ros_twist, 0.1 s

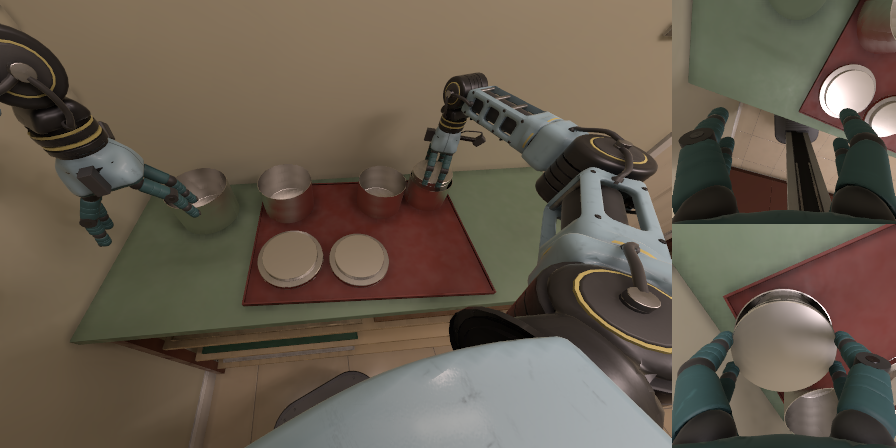R 494 -546 122, -1 0 -100, -72 70 0, 102, tips 20 -59 131, 19 59 132, -19 60 132, -19 -60 132. L 488 128 270, 0 0 -100, 0 -100 0, 112, tips 19 66 131, 19 -66 131, -19 -66 131, -19 66 131. Base. Camera 123 -37 569, 56 -28 -78, -45 -89 0

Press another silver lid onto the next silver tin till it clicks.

right_twist: {linear: {x: 0.000, y: 0.000, z: -0.015}, angular: {x: 0.00, y: 0.00, z: 0.00}}
right_gripper: {position: 0.087}
right_thumb: {thumb_x: 0.000, thumb_y: 0.000, thumb_z: 0.000}
right_index: {index_x: 0.000, index_y: 0.000, index_z: 0.000}
right_middle: {middle_x: 0.000, middle_y: 0.000, middle_z: 0.000}
right_ring: {ring_x: 0.000, ring_y: 0.000, ring_z: 0.000}
left_twist: {linear: {x: 0.000, y: 0.000, z: 0.000}, angular: {x: 0.00, y: 0.00, z: 0.00}}
left_gripper: {position: 0.112}
left_thumb: {thumb_x: 0.000, thumb_y: 0.000, thumb_z: 0.000}
left_index: {index_x: 0.000, index_y: 0.000, index_z: 0.000}
left_middle: {middle_x: 0.000, middle_y: 0.000, middle_z: 0.000}
left_ring: {ring_x: 0.000, ring_y: 0.000, ring_z: 0.000}
cmd_vel: {linear: {x: 0.000, y: 0.000}, angular: {z: 0.00}}
